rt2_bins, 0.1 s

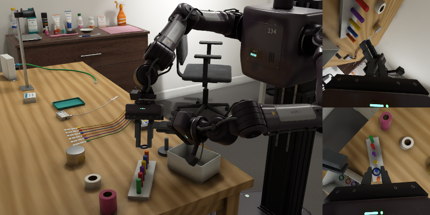R 693 50 102, 24 32 -92, 71 -71 -6, 24. L 673 105 174, 32 -92 -23, 67 5 74, 10. Camera 1201 907 626, -51 -77 -38, -83 56 0

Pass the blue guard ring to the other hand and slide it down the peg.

0 128 129 126 124 129 128 222 128 128 128 128 128 128 232
